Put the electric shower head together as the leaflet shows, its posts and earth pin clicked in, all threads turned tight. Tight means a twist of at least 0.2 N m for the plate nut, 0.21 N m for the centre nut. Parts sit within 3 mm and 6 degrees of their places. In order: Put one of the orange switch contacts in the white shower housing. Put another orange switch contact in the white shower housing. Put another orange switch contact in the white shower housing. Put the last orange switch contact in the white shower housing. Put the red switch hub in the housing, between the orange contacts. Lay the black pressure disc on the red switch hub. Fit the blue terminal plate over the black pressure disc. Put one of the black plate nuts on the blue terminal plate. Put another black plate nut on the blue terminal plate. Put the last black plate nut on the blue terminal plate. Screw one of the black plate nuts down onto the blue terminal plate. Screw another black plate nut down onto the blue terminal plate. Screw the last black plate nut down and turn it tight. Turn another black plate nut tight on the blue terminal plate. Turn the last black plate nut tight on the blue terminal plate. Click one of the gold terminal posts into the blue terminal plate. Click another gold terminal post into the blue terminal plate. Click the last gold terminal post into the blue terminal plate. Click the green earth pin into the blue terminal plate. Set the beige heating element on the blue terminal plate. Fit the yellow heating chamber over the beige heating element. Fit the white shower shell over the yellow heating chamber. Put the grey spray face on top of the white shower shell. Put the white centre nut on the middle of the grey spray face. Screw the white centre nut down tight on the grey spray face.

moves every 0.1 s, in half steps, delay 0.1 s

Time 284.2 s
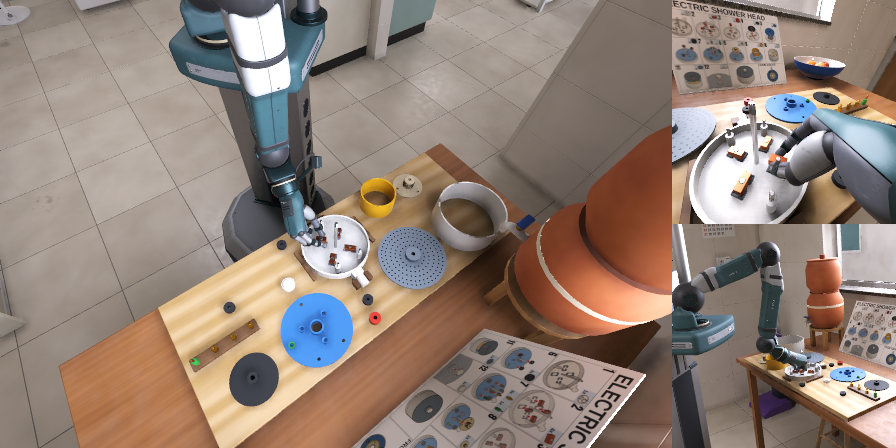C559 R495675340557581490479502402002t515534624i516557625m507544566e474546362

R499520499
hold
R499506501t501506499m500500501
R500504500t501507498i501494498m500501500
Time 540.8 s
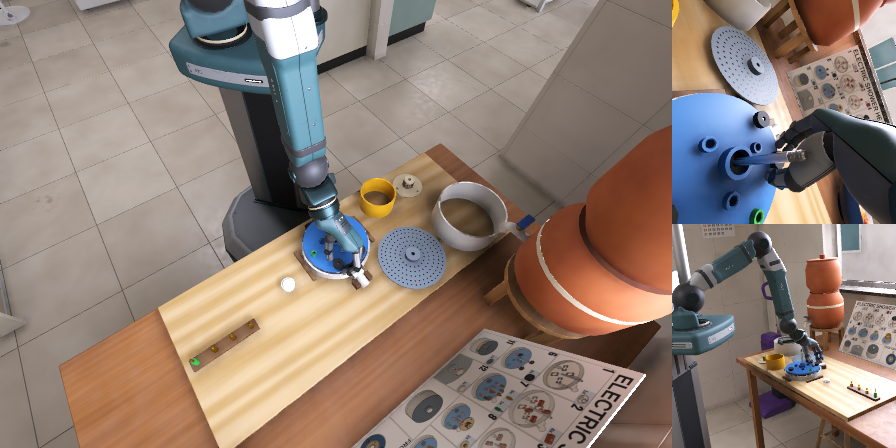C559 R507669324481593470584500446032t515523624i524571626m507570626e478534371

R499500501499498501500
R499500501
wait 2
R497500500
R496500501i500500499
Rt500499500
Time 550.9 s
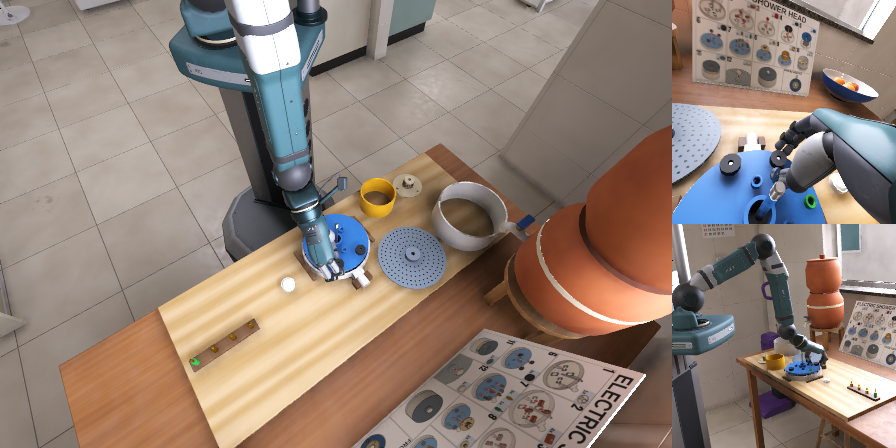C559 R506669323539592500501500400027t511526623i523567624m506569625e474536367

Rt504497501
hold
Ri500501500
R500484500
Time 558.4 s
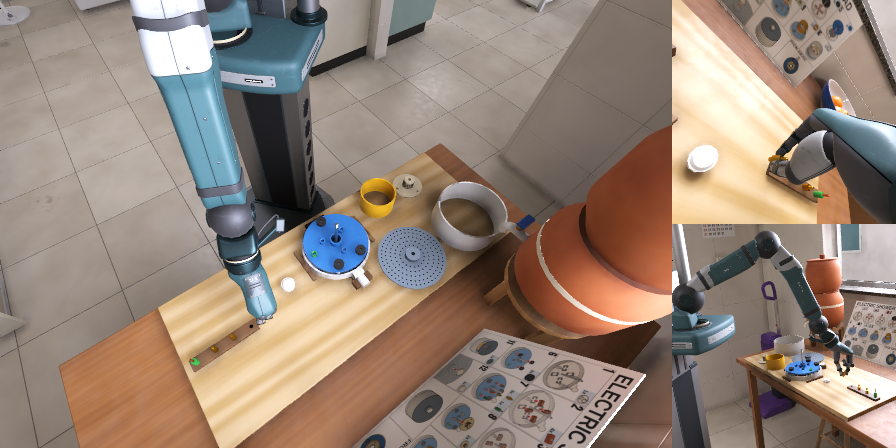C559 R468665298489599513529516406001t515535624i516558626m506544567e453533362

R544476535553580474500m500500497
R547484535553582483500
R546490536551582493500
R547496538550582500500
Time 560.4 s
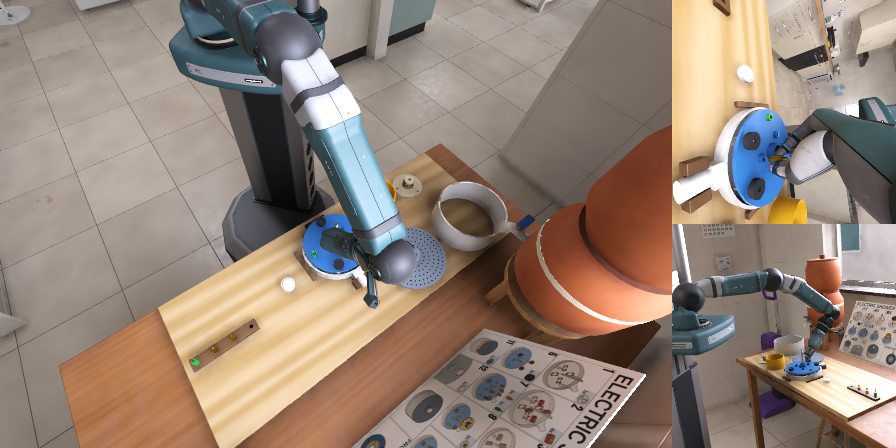C559 R509664332520587544409500541001t515535624i516558626m507544565e485569363

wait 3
R499510499
R499518499
R499520499
R500514497500500500500
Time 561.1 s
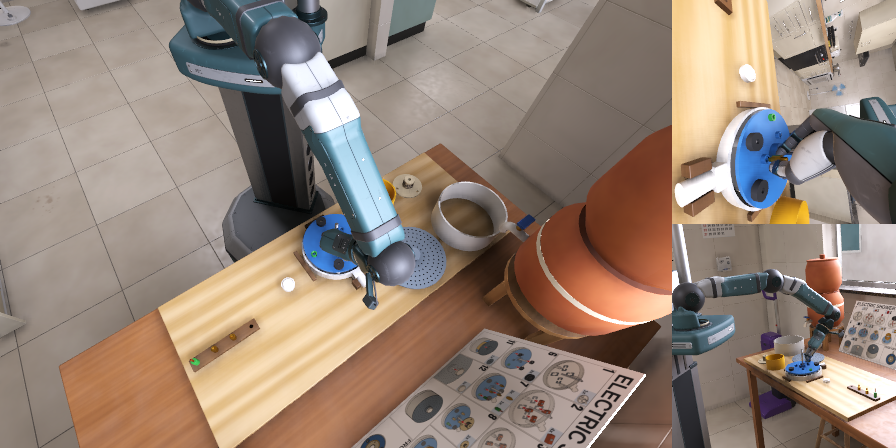C559 R509666332520587545409500541001t515535624i516558626m507544565e485572363

hold
hold
hold
R500500500t500505499i501494498
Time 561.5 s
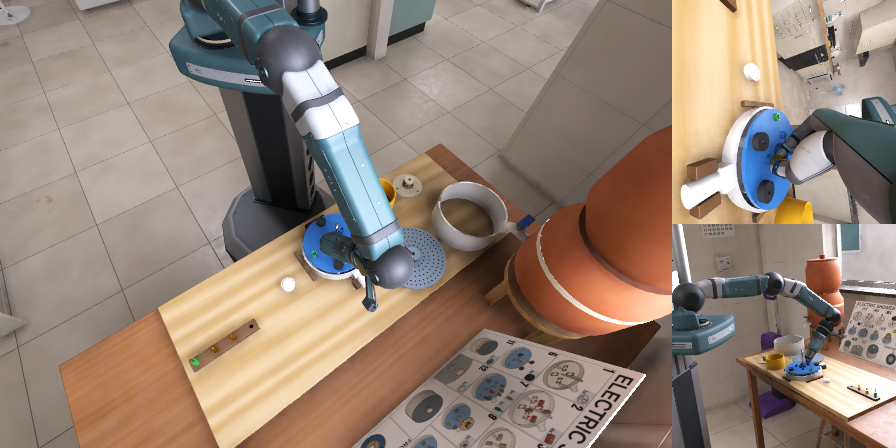C559 R509668332520587545409500541001t515535624i516558626m507544565e485573363

Rt500502500i500498500
Rt500499500i500501500
Rt500497500i499503500
Rt500496500i499504500
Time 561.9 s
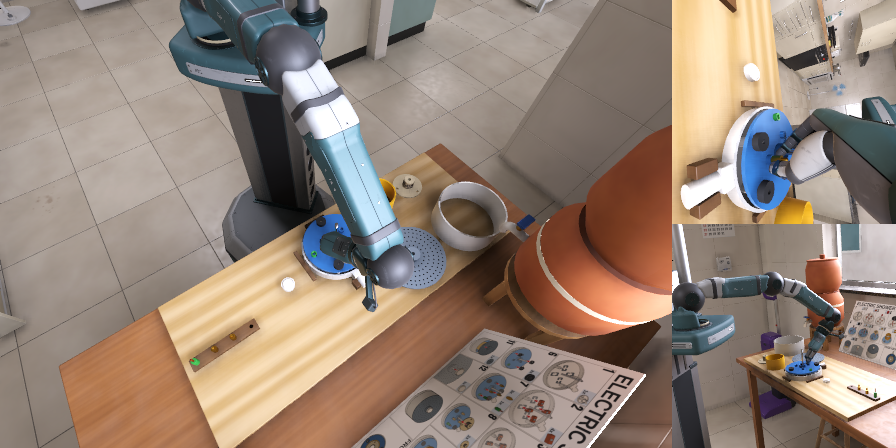C559 R509668332520587545409500541002t515534624i516559626m507544565e485573363

Ri500503500
Rt501499500i500503500m500500502
Ri500504500
Rt500501500
Ri499504500
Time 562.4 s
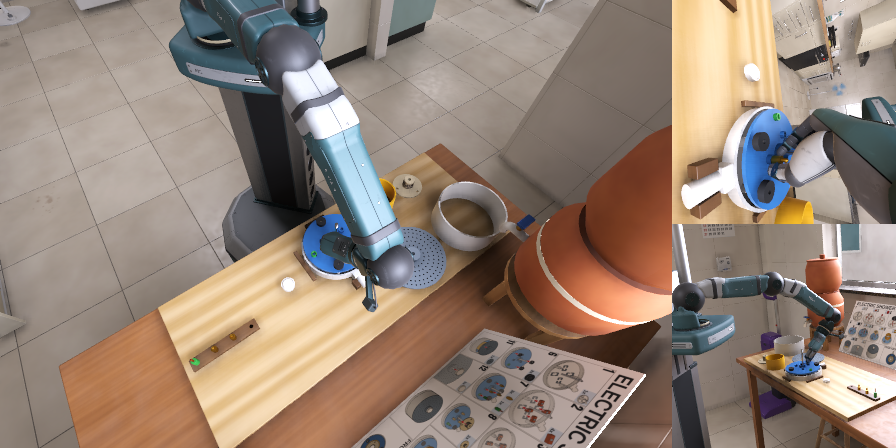C559 R509668332520587545409500541007t515531624i516562625m507544566e485573363

R499498501i499504500
R499488501
R500478500
R500482500m500500502
Ri500498500
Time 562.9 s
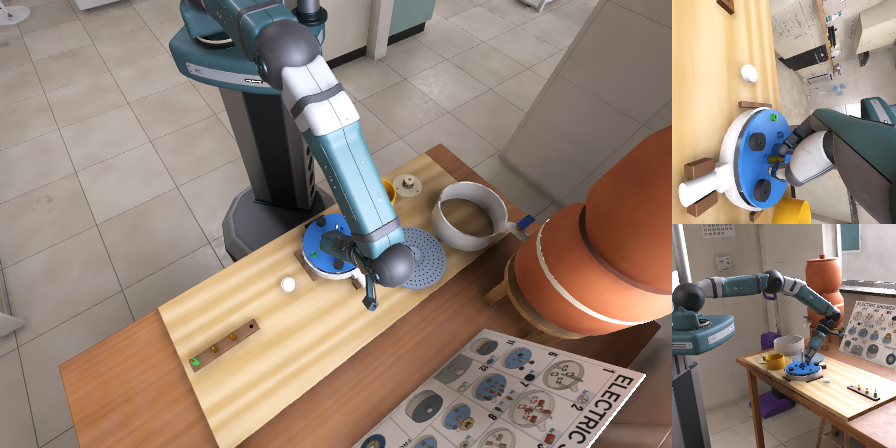C559 R509665332520587544409500541008t515532624i515565625m507544567e485570363

Rt500499500m500500502
Rm500500502
Rt500505500i500495500m500499506
hold
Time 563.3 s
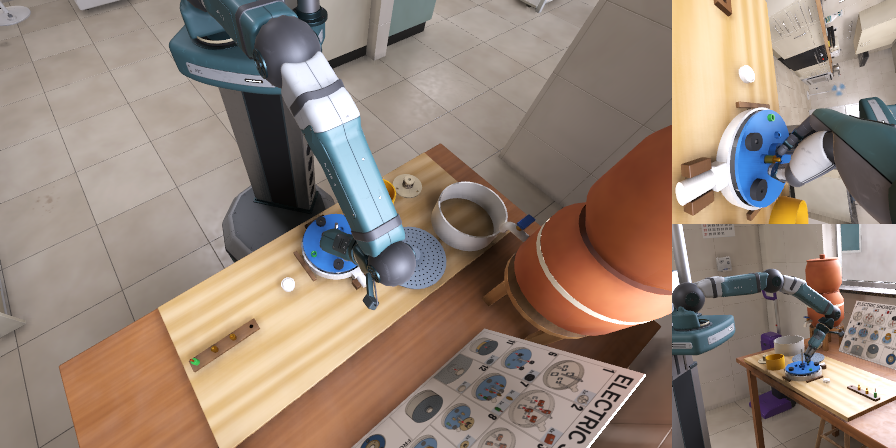C559 R509665332520587545409500541006t515532625i515563626m507544571e485570363

Rt500505500i501495500
Rt500505500i501494500
Rt500505500i501495500
Rt500505500i500494500
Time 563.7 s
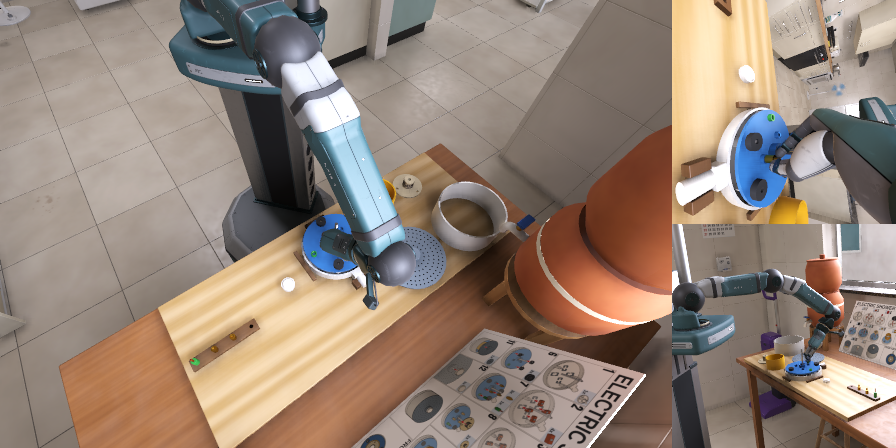C559 R509665332520587545409500541000t515538625i516557626m507543574e485570363

Rt500503499i500496499
Rt501503498i501495498m500500498
Rt501508498i501492498m500500497
R500506500m500500497
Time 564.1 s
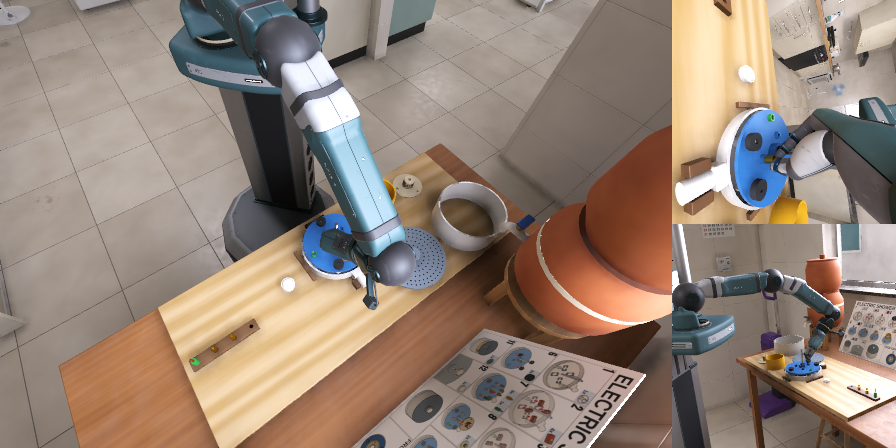C559 R509665332520587545409500541000t515538625i516556626m507543572e485570363

R500510500m500500497
R500516503
R498522504
R498522504m500501498
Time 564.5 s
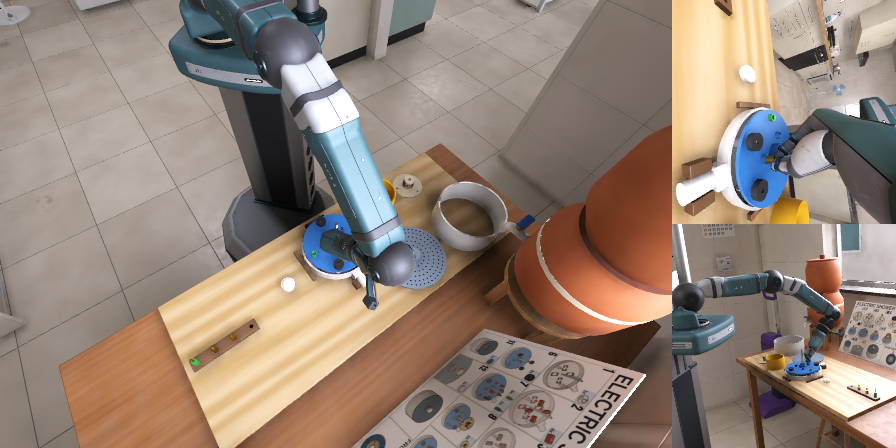C559 R509665332520587545409500541000t514539625i516555627m507543570e485571363

hold
hold
R500510503
R501500501
R501496501
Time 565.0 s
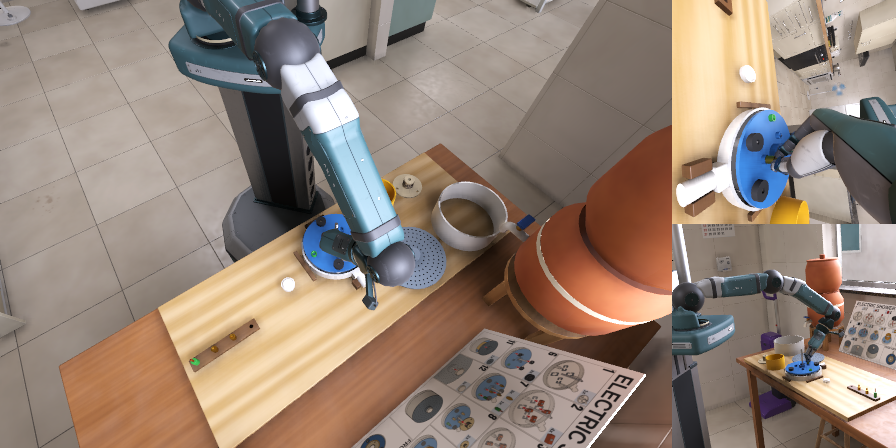C559 R509665332520587545409500541000t514539625i516555627m507544568e485570363

R500492500
R500488500
R500486500
R500486500
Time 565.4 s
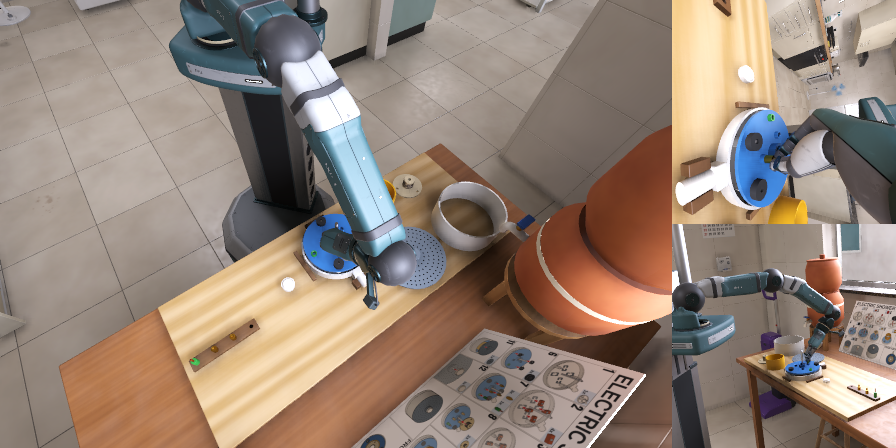C559 R509664332520587545409500541000t515539625i516555627m507544568e485569363

R500488500t499507498
hold
Rt500504499
Ri501495499m500500501
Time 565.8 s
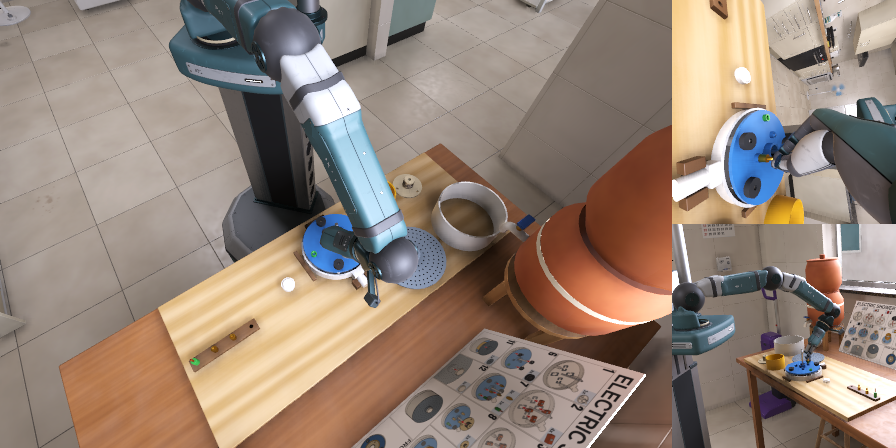C559 R510662332520587545409500541000t515542625i516552626m507544568e485568364

hold
hold
hold
Ri500497499m500499501
Rm500499502
hold
Rt501504498
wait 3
Ri501497499
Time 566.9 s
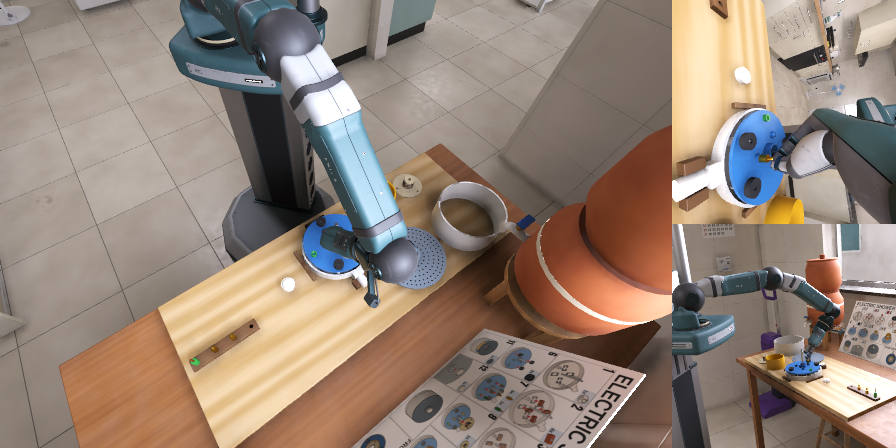C559 R509662332520587545409500541000t515540625i517550625m507543570e485568364

Rm500500499
Ri501498499
Rt500503499i500500499m500501500
R493498496499498493500t500502499i500502500m500500501
R482494487498492483500t500496499i499508501m500500502
R468494478496484470500t500490499i499515501m500500503
R457498469492478460500t500488500i498516501m499500503
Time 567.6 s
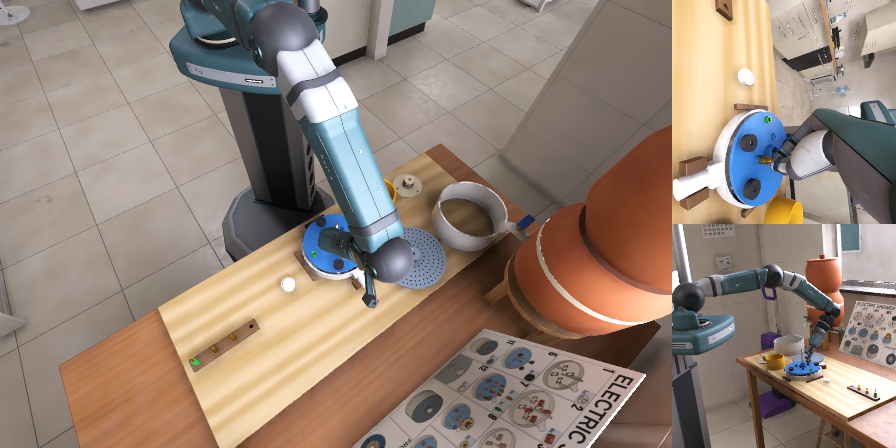C559 R507661330525586545407508537000t515537624i517552626m507543571e482561362

R453502465490472454500t500491500i499511499
R451504464485468456500t500496500i499505499m500500501
R453506465484466460500
R456504465481464463500t500501500
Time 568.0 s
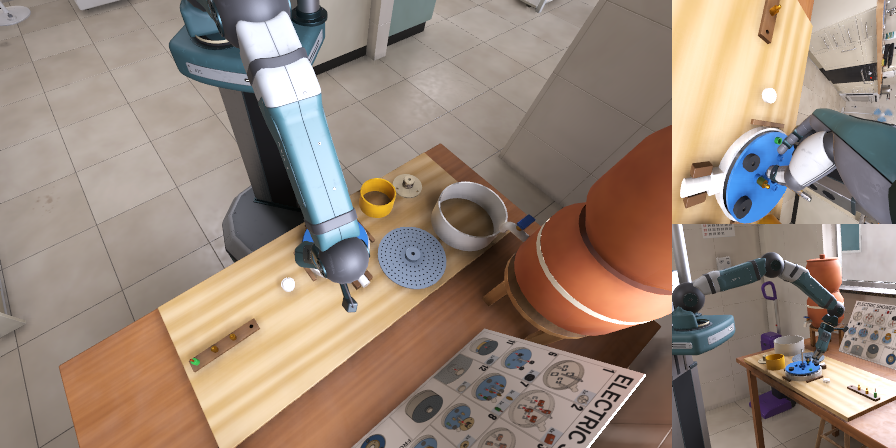C559 R498662322542578546409540515012t515527624i516566626m506543574e472550360

R456504465478460466500
R457504464475458468500
R458504465475458474500
R458504465475456477500
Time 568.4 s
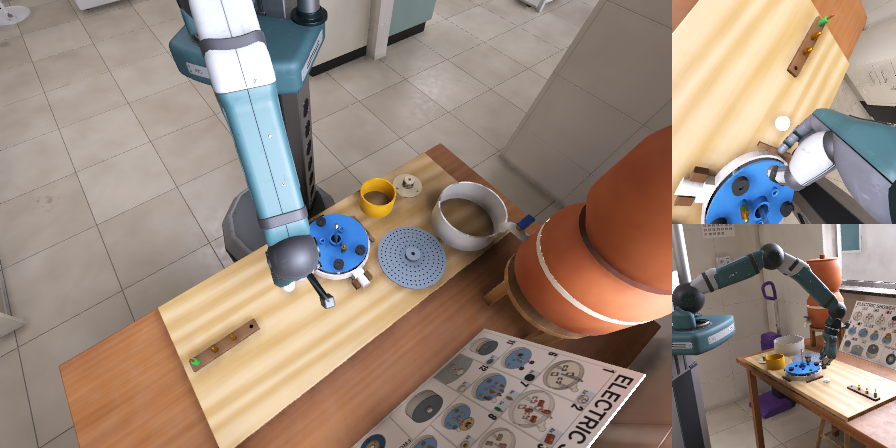C559 R488663315547574547422560483012t515528624i515566626m506543574e463543359

R457502464472454480500
R458502465471454484500
R458502465469452488500
R458502465468452492500
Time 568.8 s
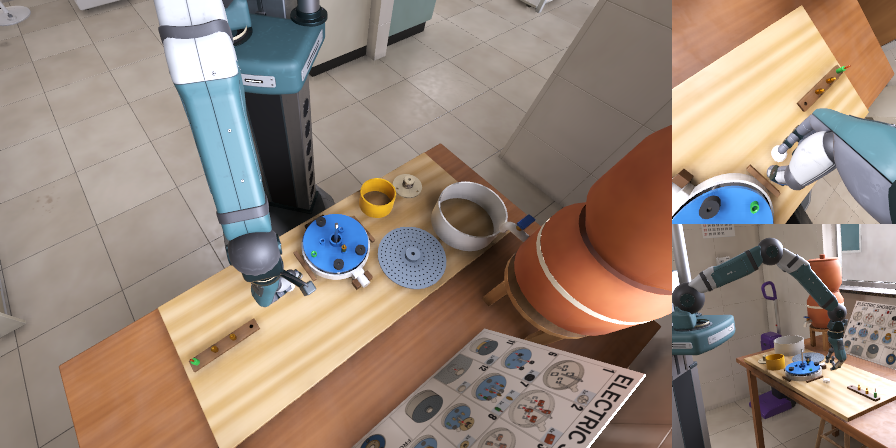C559 R479663307541578547443563447011t515528624i515566626m506543574e456539359

R458500465468450495500
R457500466466450499500
R458502468467450503500
R460502467466450508500
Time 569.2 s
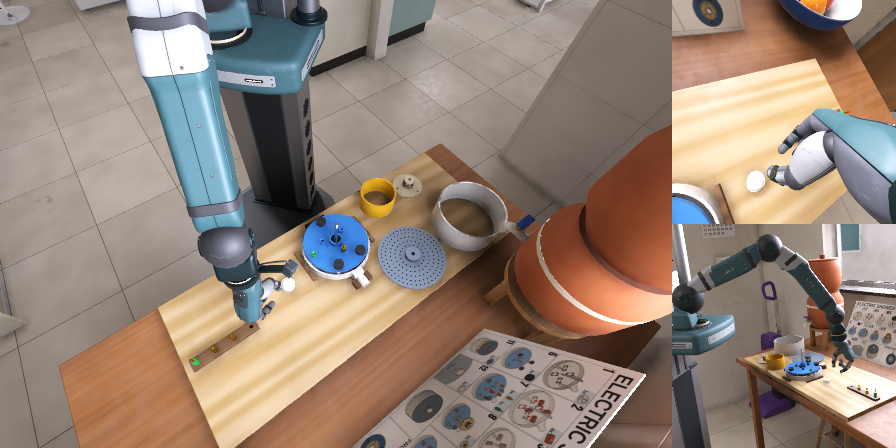C559 R470664299527587540469547418011t515528624i515566626m506543574e451537359

R460502467466450511500
R458502468466452516500
R460502469466452519500
R458502471466454522500
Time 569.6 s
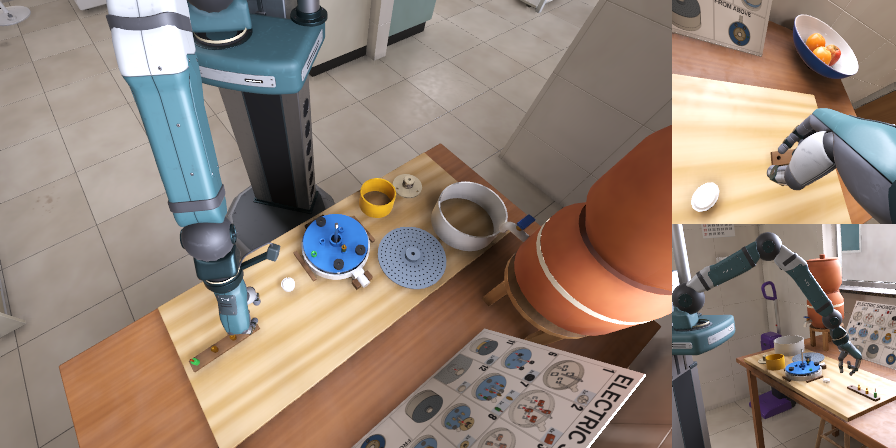C559 R460665292506597524499524403011t515528624i515566626m506543574e447536359

R461504474467458523500
R467504477470464523500
R475504482478472521500
R482502487484480515500
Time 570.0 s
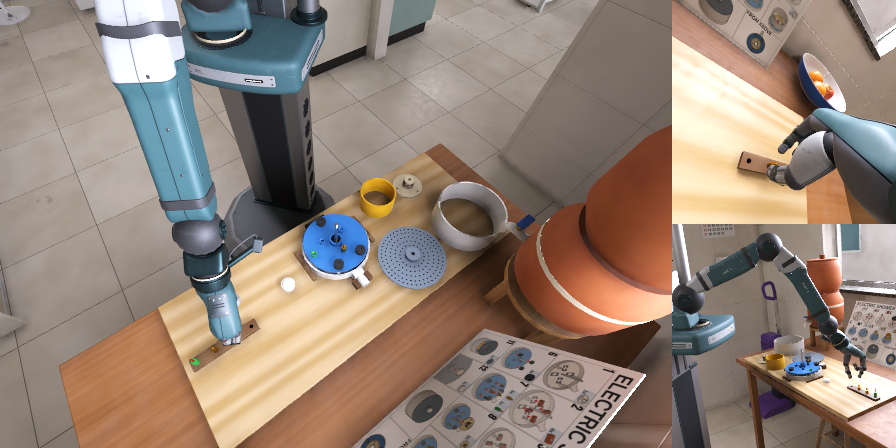C559 R452666285486599500526504403011t515528624i515566626m506543574e445537358

R487500493490488510500
R494500497
hold
hold
